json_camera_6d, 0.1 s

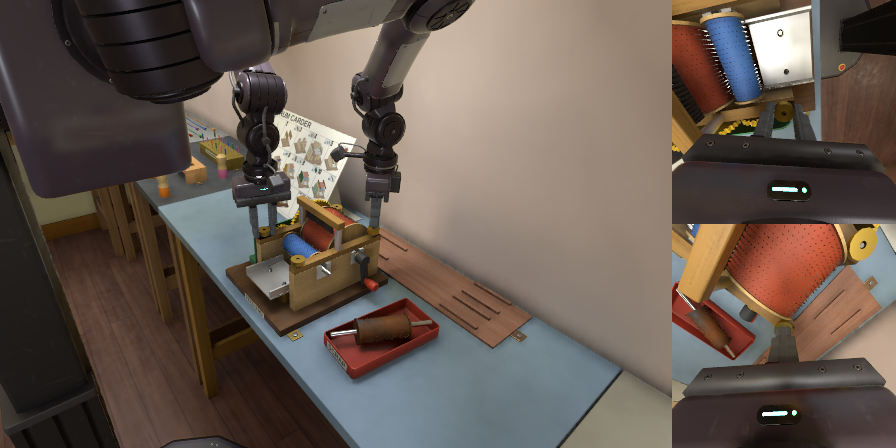R 84 -7 880, -4 87 49, 12 -49 87, 0. L -154 12 869, -3 87 50, -92 17 -36, 25. Base. Camera 1444, 4 -87 -49
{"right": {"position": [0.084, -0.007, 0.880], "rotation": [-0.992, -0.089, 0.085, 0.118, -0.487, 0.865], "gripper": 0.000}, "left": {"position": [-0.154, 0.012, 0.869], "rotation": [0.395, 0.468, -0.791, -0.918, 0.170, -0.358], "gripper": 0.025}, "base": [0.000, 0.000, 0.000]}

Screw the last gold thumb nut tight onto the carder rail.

{"right": {"position": [0.084, -0.005, 0.881], "rotation": [-0.969, 0.090, -0.228, -0.243, -0.487, 0.839], "gripper": 0.000}, "left": {"position": [-0.154, 0.012, 0.869], "rotation": [0.065, 0.496, -0.866, -0.997, 0.003, -0.073], "gripper": 0.036}, "base": [0.000, 0.000, 0.000]}
